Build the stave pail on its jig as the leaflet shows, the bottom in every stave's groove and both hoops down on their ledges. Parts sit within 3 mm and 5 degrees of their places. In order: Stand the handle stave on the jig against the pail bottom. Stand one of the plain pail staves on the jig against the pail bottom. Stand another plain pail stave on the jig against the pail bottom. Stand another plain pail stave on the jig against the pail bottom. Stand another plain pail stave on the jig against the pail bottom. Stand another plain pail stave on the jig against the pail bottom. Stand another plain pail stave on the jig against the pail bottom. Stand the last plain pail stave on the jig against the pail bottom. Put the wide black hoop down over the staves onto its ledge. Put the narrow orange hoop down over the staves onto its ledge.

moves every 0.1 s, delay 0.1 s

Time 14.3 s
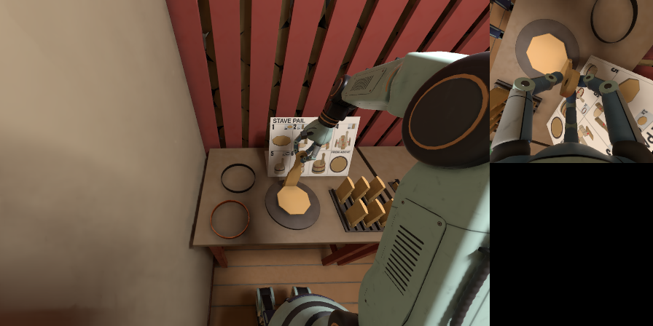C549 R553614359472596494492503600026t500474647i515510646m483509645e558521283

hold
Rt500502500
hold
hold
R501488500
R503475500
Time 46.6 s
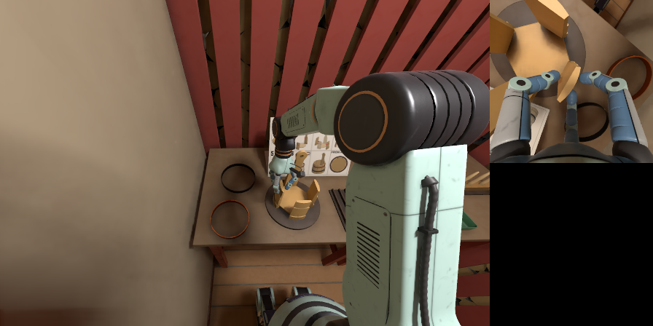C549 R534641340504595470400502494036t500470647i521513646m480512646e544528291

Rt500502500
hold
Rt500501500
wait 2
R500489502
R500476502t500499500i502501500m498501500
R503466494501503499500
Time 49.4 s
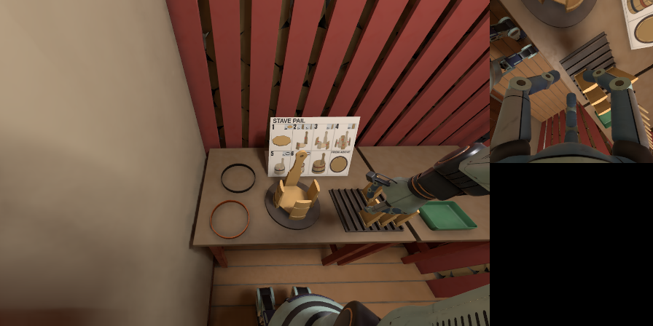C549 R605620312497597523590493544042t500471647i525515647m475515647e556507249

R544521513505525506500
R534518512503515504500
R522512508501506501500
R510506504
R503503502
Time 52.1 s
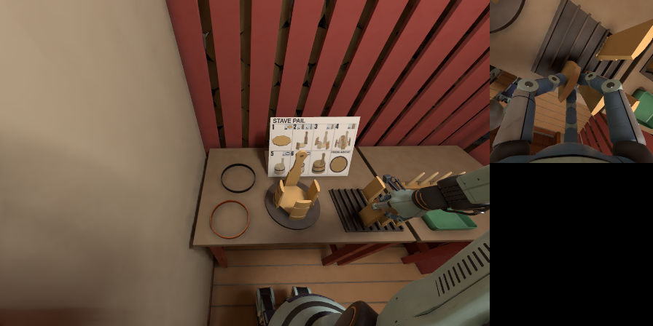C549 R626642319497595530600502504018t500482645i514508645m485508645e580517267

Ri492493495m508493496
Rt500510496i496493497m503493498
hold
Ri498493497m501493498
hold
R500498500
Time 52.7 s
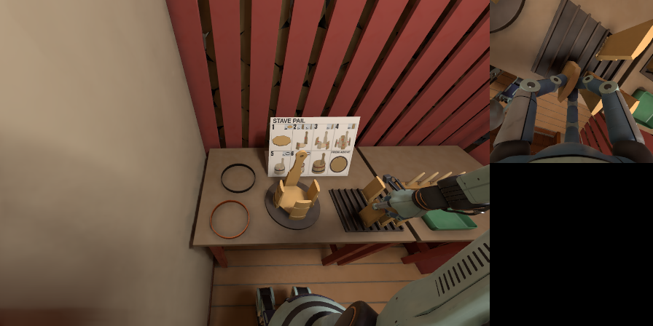C549 R626642319497595530600502504009t500484646i508507643m492507643e580517267

R500488500t500511495i498492498m501492498
R500476500
R500465500
R500460500500501500500t500511495i499492498m501492498
R500457500500504500500
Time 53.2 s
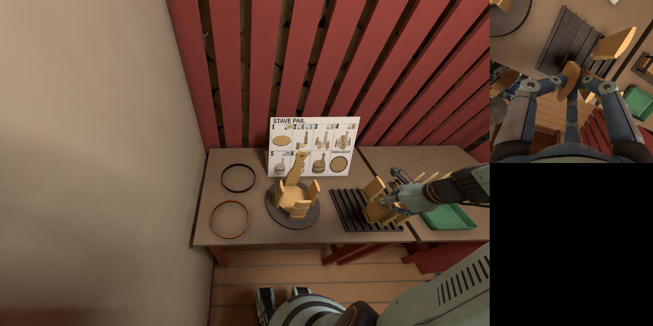C549 R626630319497595530600502504009t500484646i508507644m491507644e575514263

R499458500500506500500
R497456502500508500500t500511494i500492497m500492498
R493456505500511501500
R484460512500513501500
R474465519500514500500t500512494i501492498m499492498
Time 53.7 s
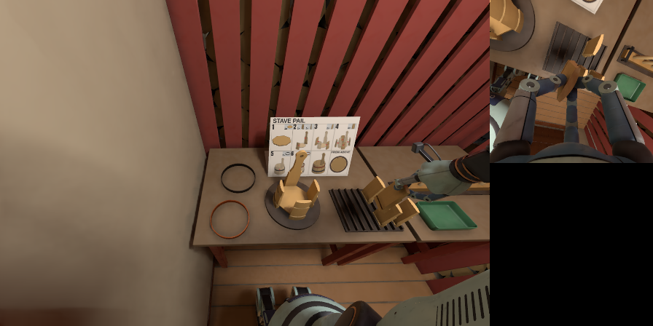C549 R623606321502595531599502488009t500483646i508506643m491506644e562509253

R464477525499514500500
R455489528500515500500
R448496519500516500500
R445499505500517501500
R445500490501517501500
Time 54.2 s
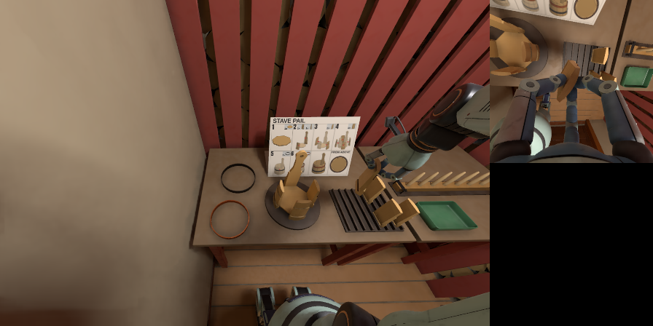C549 R600598331511595528592501461009t500483646i508506643m491506644e552507245

R448503480501516501500
R455513478500515501500
R463525481500514501500
R474535489500511501500
R484541496500508501500
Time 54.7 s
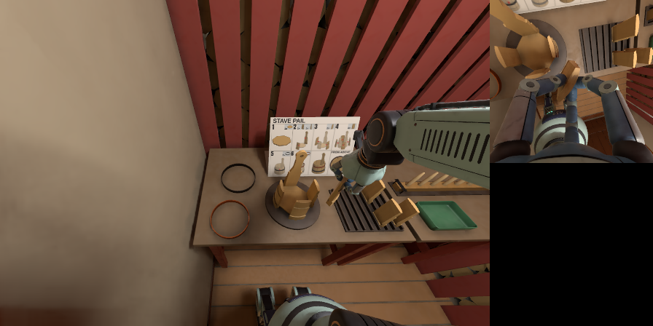C549 R576605322519595525578501437009t500483646i508506643m491506644e549506230

R491543500
R495541502500502501500t500513494i502493499m498492499
R496541503
R497540503
R497533502
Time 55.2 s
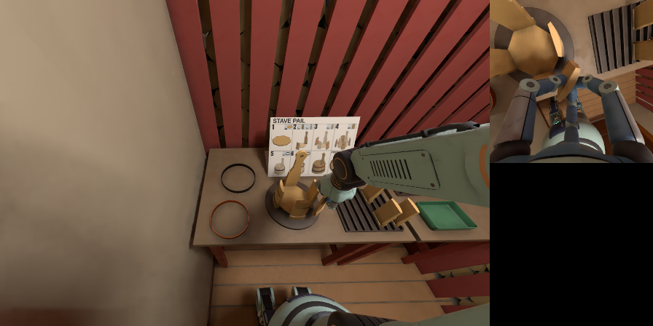C549 R572629323519595523574502432010t500483646i509506644m491506644e552507245

R497525501
R499513501
hold
R500500500
hold
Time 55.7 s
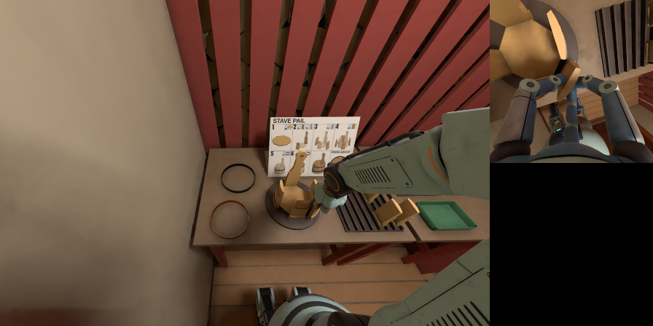C549 R571637323519595524574502433010t500483646i509506644m491506644e553509255

hold
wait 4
R499502501499499500500
R498504503499498501500
R497505505499498501500
R496504505499498501500
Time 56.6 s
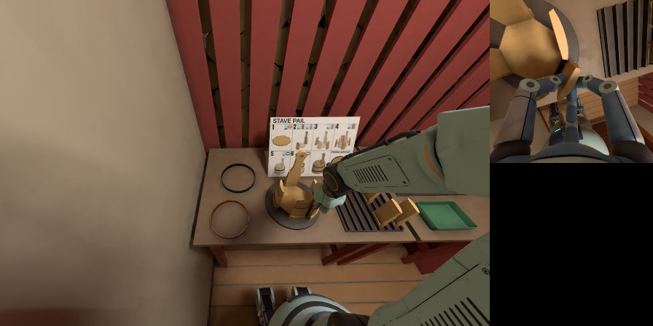C549 R570638324518596523575502434010t500483646i509506644m491506644e553509257

R495502505
R495501504
R496501503
R497501503
R497501503
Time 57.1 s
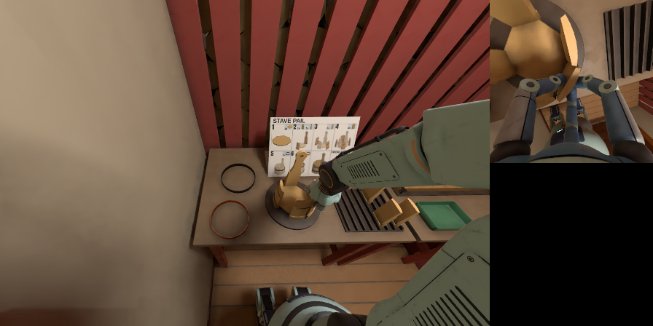C549 R568640326517596522576502435010t500483646i509506644m491506644e553510260

R498501502
R499501501
hold
hold
R500501499t500510495i500496499m500496499
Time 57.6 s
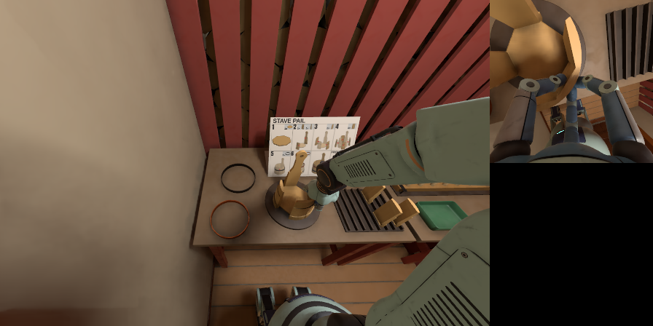C549 R567640327517596522576502435010t500483646i509506644m491506644e553510261

Rt500503499i500498500m500498500
R500500500t500499500i501500500m499501500
Rt500496500i503501500m497501500
Rt500495500i505502500m495502500
Rt500490500i513506502m487506502
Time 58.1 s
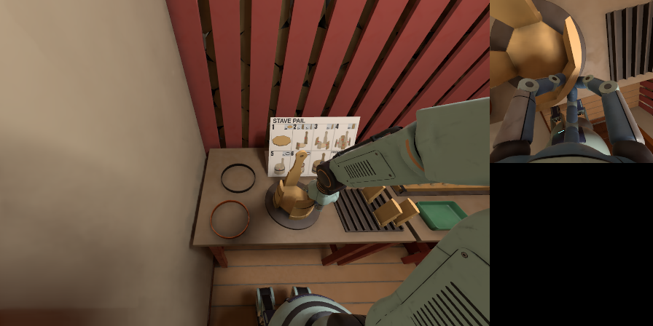C549 R567641327517596522576502435014t500480646i510507644m490507644e553510261

Rt500493500i512506502
Rt500496500i509504502
Ri505502501m496502501
hold
hold
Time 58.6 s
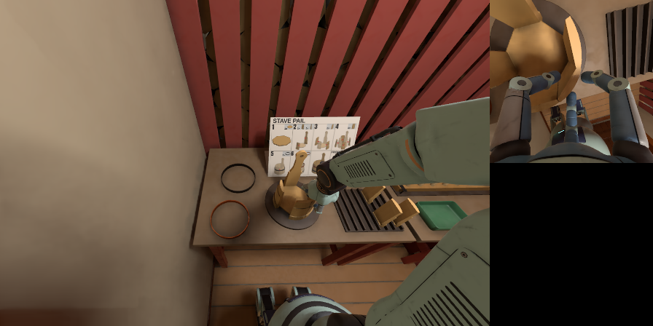C549 R567641327517596522576502435037t500472646i523513646m477513646e553510261

hold
R499488499
R501476498t500499500i502501500m498501500
R513471499
R528475503
R543483509500499500500
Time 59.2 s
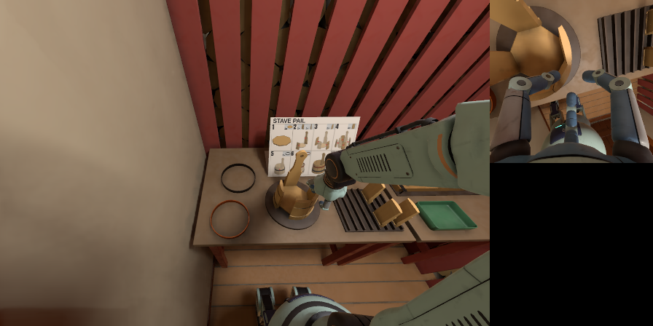C549 R571631327517596523576502435040t500472646i524514646m476514646e553508253

R552492511500496500500
R555497512502489500500
R554499511504483499500
R554500510506479498500
R551501510507478498500
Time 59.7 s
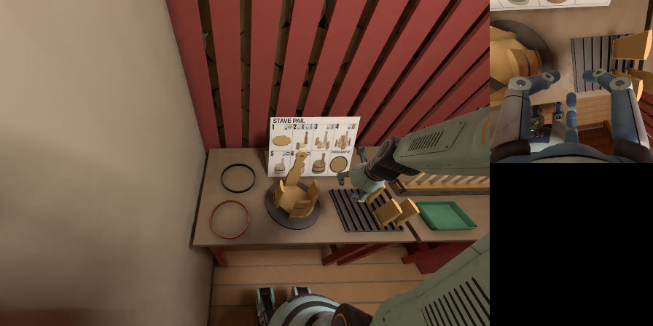C549 R599627333511595529587505450041t500471646i525514646m475514646e558510257

R553502511508476497500
R556504512509475496500
R556505511509476495500
R554506511509478495500
R544505509507484496500
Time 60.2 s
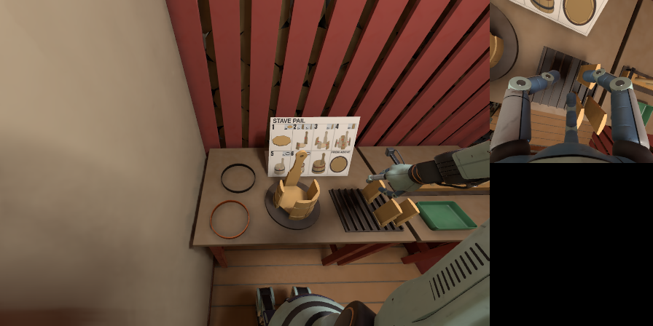C549 R628629340499589546600504493041t500471646i525514646m475514646e575516267

R532504507504492497500
R519502504
R507501502
hold
hold
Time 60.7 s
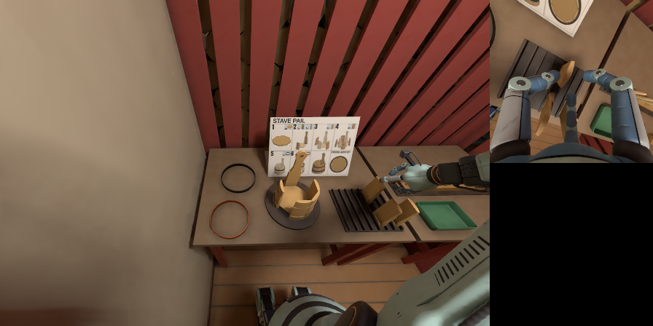C549 R640631343497587550600501504041t500471646i525514646m475514646e587522272

hold
hold
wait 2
R500506501
R500512503
R500515505
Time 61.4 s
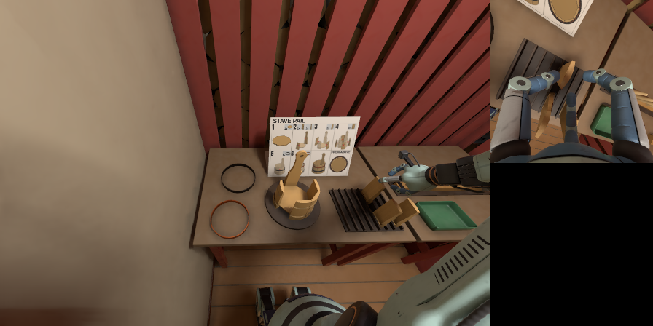C549 R640633343497587550600501504041t500471646i525514646m475514646e588523273

R500516505t500505500i497498500m504498500
R499516504
R499514503t500505500i497498500
R500510502i497498500m502498500
R501506502t500503499i496498499m504498499
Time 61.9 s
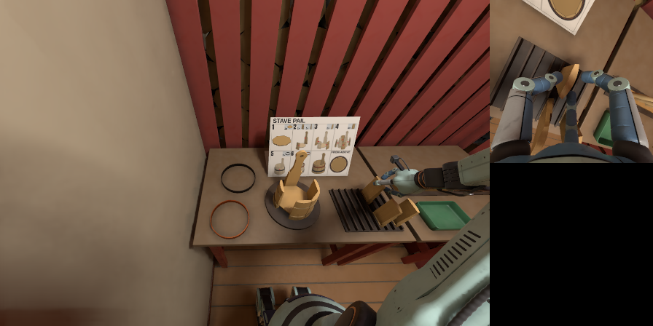C549 R640640345497587550600501504033t500477646i522513646m479512646e590526276

R500503501t500501500i498499500m501499500
Rt500504499i497498499m504498499
Rt500499501i501501501m499501501
Rt500504501i497499501m503498501
Rm503498501
Rt500505500i496498500m504498500
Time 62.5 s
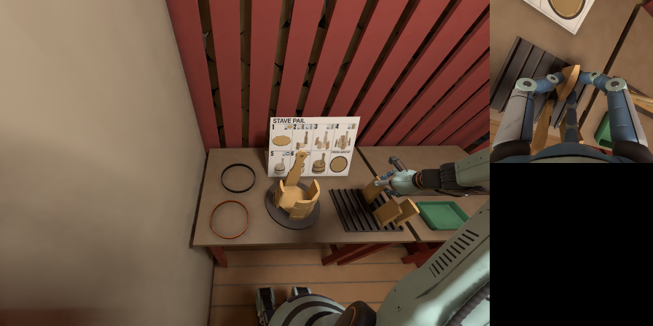C549 R640642346497587550600501504027t500479647i519511646m481511647e591527277

Rt500506500i496497500m505497500
Rt500506500i496497500m505497500
Rt500500499i496497500m500499500
Rt500504498i496497498m504497498
Rt500509495i492495495m509494494
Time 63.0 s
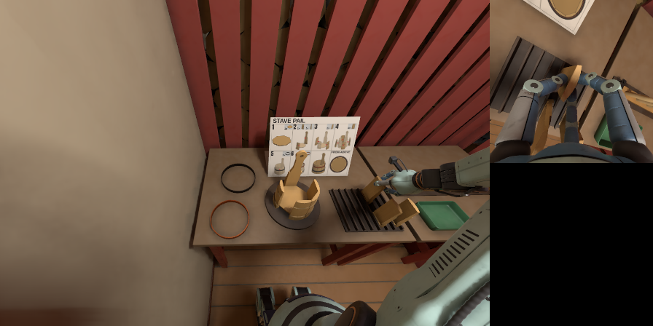C549 R640641346497587550600501504017t500484648i515509647m486509648e591527277

Rt500513494i488493493m514491492
Rt500513494
Rt500513494i493492495m508491495
Rt500512494i497492496m504491496
Ri497491496
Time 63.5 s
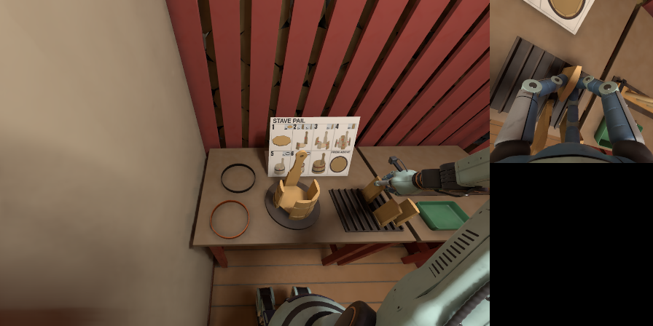C549 R640642346497587550600501504009t500485647i508508644m493508644e591527277

Ri498491497m503490496
hold
R500498500
R500487500t500513494i498491497m502490497
R500475500
R500465500500499499500
R500460500t500514493i499491497m501489497
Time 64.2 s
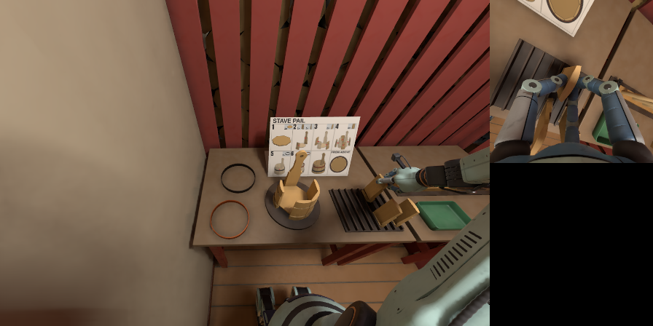C549 R640636346497587550600501504009t500484647i508507644m493507644e589525275

R500457500500498500500
R499457501500495501500i500491498m500489497
R497456503499493500500
R492457507499491500500
R483461515500489501500
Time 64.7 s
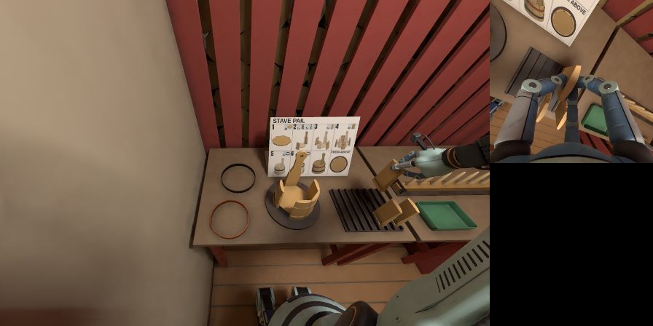C549 R639611347494587549599500512009t500484647i509507644m492507645e580517267

R474467523500487501500
R466479530500486500500
R459488535501486500500
R454496532501486500500
R449499526500485501500
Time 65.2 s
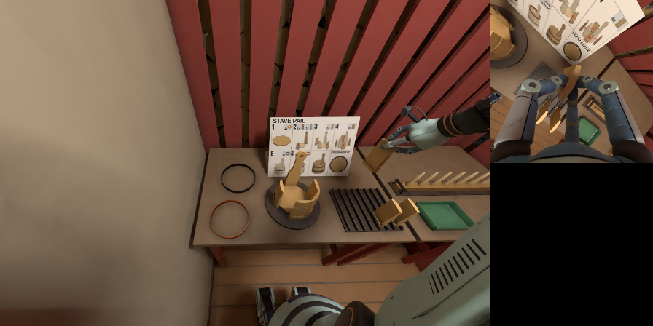C549 R623598359483587546594500534009t500484647i509507644m492507645e577517270

R446499517500485501500
R444500507501486501500
R443501497501486501500
R446504491500486500500
R451513488500486500500t500515492i501491498m499490498
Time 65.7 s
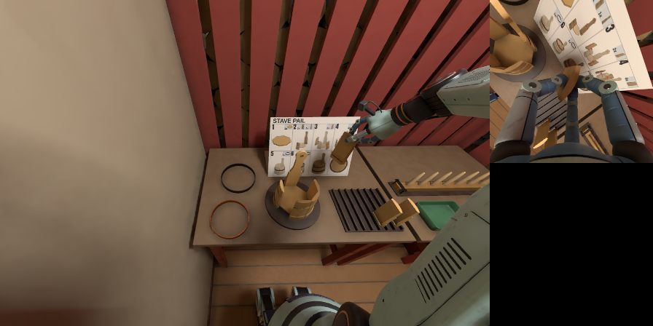C549 R593598366471587540581501558009t500484647i509507644m492507645e568516270

R459523488500488501500
R470533491500491501500
R482539493500493501500
R490542495
R495542496
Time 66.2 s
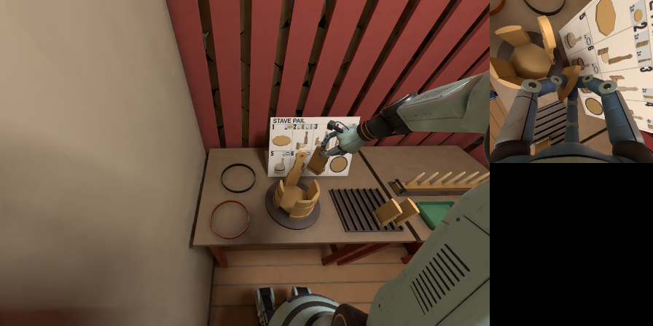C549 R573612360463587534568501573009t500484647i509507644m492507645e564515270

R497543496500499500500
R498541496
R498534497
R498525498
R499513499
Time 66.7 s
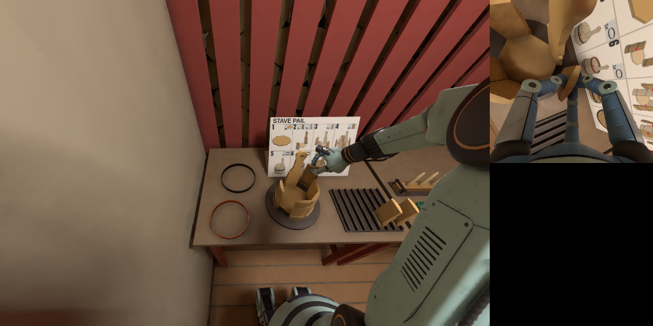C549 R571634358462587533567501574009t500484647i509507644m492507645e568520280

hold
R500500499
hold
hold
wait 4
R498503499499499500500
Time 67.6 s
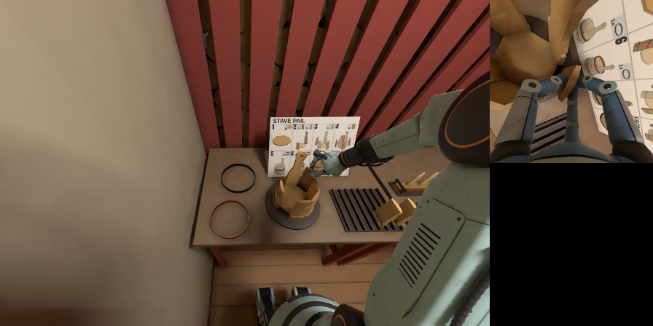C549 R571638358462587533567501574009t500484647i509507644m492507645e568522281

R496505497498499499500
R495505496498499499500
R494504496
R495503495499499500500
R496501495
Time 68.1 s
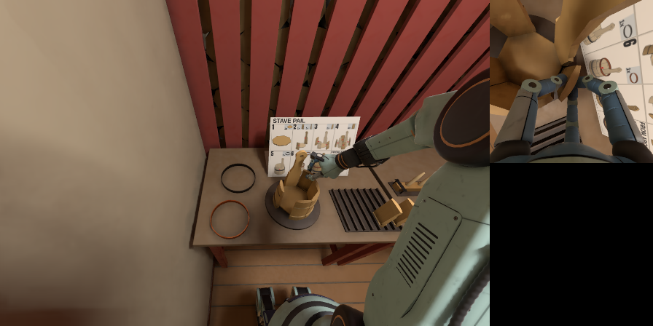C549 R568640356463588530566502576009t500484647i509507644m492507645e567522282

R497501497
R497501498
R497501497
R498500497
R499500499
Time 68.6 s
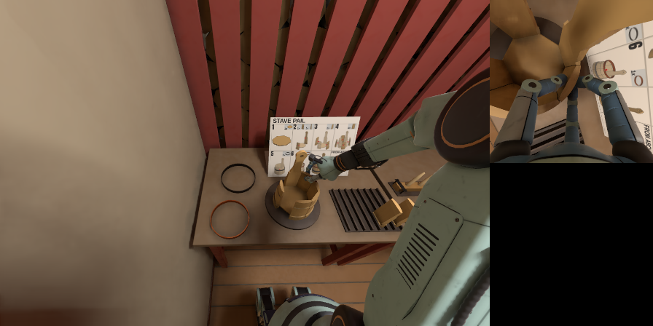C549 R567641354463588530565502576009t500484647i509507644m492507645e567521281

R499501500
R500501500
Rt500512494i500493498m500492498
R500501501t500504498i500498499m500497499
Rt500499500i501501500m499501500
Rt500497500i503502500m497502500
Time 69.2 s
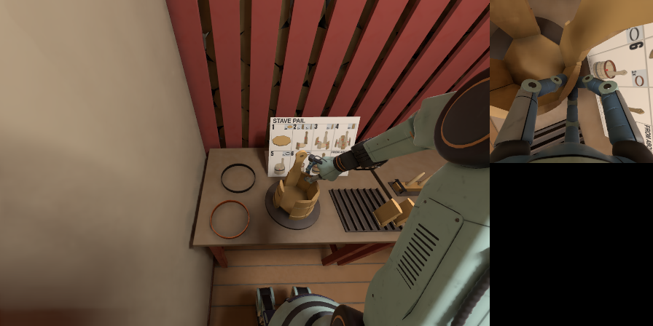C549 R567641354463588530565502576009t500484647i509507644m492507645e567521281

Rt500495500i505502501m495503501
R500500500t500489499i514506501m485506501
Ri512505502m487505502
Rt500495499
Rt500499500
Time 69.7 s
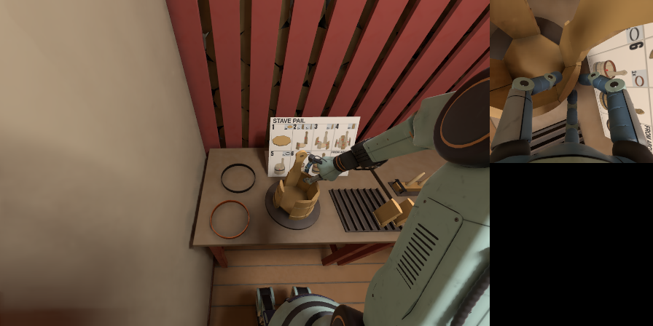C549 R567641354462588530565502576035t500472646i521513646m480513646e567521281

hold
Rm499500500
Rt500501500m499500500
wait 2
R502489498
R505477496t500498500i502501500m498501500
R510466493500501500500
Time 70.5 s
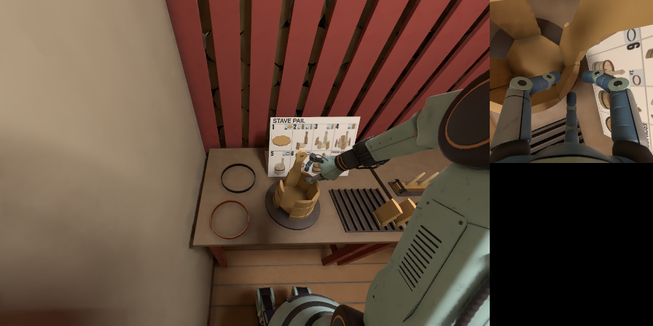C549 R567637353462588530565502576038t500473646i523514646m477514647e566521280

R516460490499503499500
R526461486497508499500
R536465482495513498500
R543475478494516498500
R548484476494517498500
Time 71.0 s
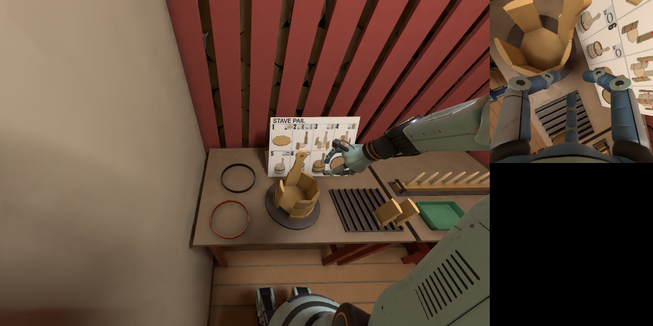C549 R582618346469590531576504565042t500471646i525515646m475515647e564513266

R550492476494518497500
R551497475495518497500
R551502475496518497500
R551507475496519497500
R551512475496519497500
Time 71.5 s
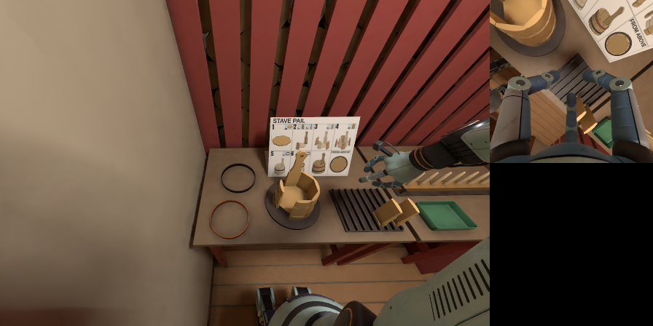C549 R610615333483593531593505536042t500471646i525515646m475515647e567511261

R549517475497518497500
R547522477498516497500
R545526478498514498500
R538525482499510498500
R528521486500505498500
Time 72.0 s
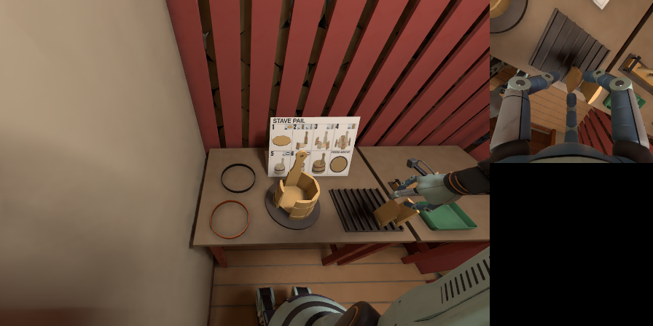C549 R635626321495595531600503507042t500471646i525515646m475515647e577515263

R515512492
R504504498
R500501500
hold
hold
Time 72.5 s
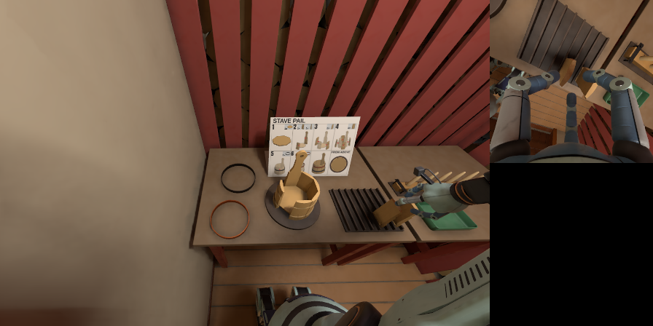C549 R641630318498595531600501504042t500471646i525515646m475515647e583517264

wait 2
R500506501
R500513502
R500517503
R501518503t500504500i496498500m504497500
R500517502
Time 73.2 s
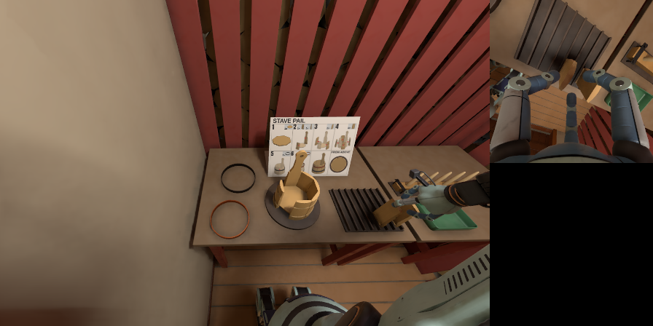C549 R641635319498595531600501504042t500471646i525515646m475515647e585519266

R500514502t500504500i496498500m504497500
R499510501t500501500i499499500m502499500
R500506501t500504499i495496498m506497498
Rt500501499i498498499m503499499
R500501500t500505498i493496497m507496497
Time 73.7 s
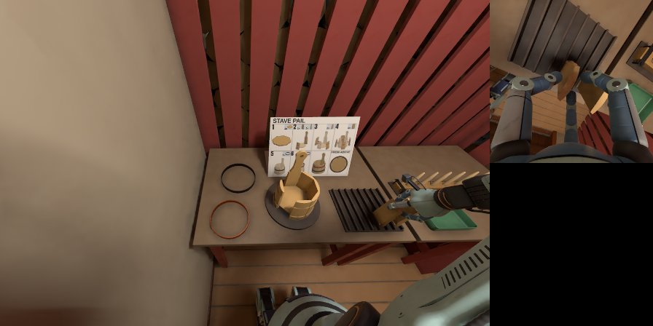C549 R641641320498595531600501504031t500476646i520512646m480511646e588521269

Rt500500501i500500501m501500500
Rt500503500i496498499m504497499
Rt500501501i500500502m500500502
Rt500503501i498499502m501499502
Rt500503501i499499502m501499502
Rt500504501i497498501m503498501
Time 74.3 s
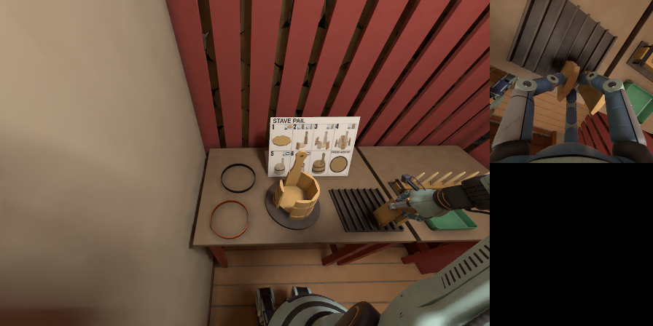C549 R641642320498595531600501504022t500480646i516509646m485509646e588521269

Rt500505500i495497500m505497500
Rt500503500i495497500m505497500
Rt500503498i497498498m503498498
Rt500507496i493495495m507495495
Rt500511494i489493492m511492492
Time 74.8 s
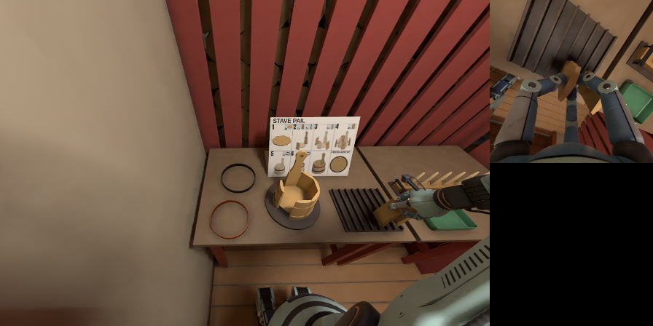C549 R641642320498595531600501504014t500483647i512508647m488507647e588521269

Rt500513494i489492493m512491492
Ri492492495m509492495
R500498500t500512495i495492497m506492496
R500488500m505491496
R500476500i496491496m504491496
